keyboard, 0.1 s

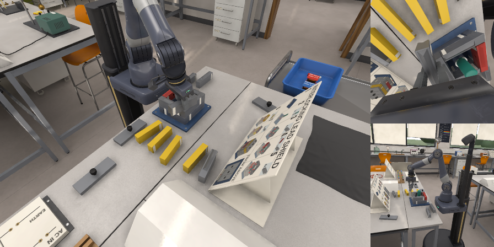R -22 498 587, 13 98 12, -61 -2 79, 25. Base. Camera 644, -2 72 70, 100 3 0

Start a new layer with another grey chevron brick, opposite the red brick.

> d11 w19 q3 x25
